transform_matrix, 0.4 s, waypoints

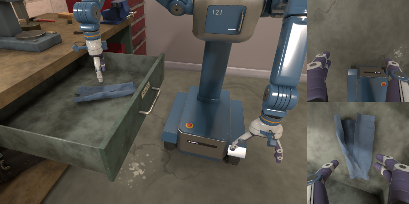R 508 -463 730, 1 1 -100, -86 -51 -2, 88, tips 0 -56 146, 12 50 147, -12 48 147. L 589 176 539, 5 -1 -100, 1 -100 1, 126, tips 0 75 145, 12 -74 147, -12 -74 147. Camera 1103 -30 1085, -76 -26 -59, -30 95 -3
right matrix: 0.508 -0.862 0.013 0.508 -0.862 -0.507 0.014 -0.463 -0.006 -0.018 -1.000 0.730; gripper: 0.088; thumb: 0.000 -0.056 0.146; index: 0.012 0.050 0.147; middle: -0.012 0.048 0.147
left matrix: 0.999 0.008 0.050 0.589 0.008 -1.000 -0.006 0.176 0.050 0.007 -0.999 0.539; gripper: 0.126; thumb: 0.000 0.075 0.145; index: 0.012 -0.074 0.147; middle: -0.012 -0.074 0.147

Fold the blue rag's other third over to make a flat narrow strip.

right matrix: 0.609 -0.793 0.019 0.507 -0.793 -0.609 0.022 -0.465 -0.006 -0.028 -1.000 0.720; gripper: 0.058; thumb: 0.000 -0.043 0.146; index: 0.012 0.033 0.147; middle: -0.012 0.028 0.147
left matrix: 0.999 0.009 0.050 0.589 0.009 -1.000 -0.005 0.176 0.050 0.005 -0.999 0.539
